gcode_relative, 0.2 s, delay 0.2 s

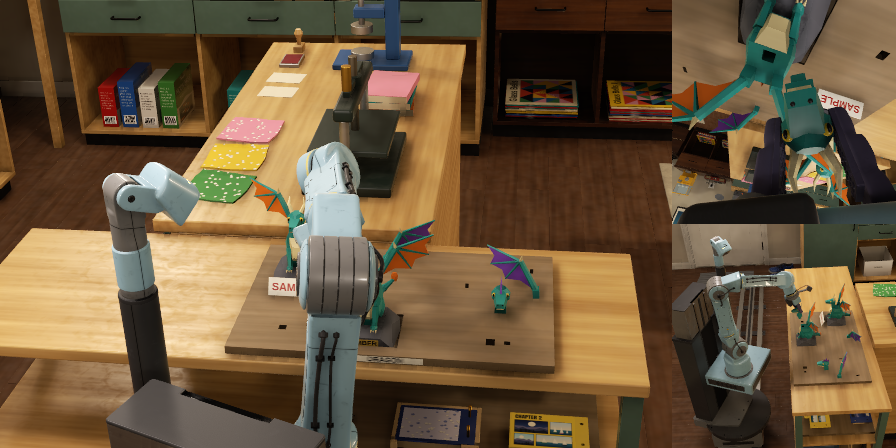R 399 129 191, 37 7 -93, -72 65 -23, 32. Base. Camera -963 -657 1073, 76 45 -47, 49 -87 -4

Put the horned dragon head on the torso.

G91 G1 X2.0 Y-5.9 Z-5.3 A4.2 B0.9 C-7.7 S0.3
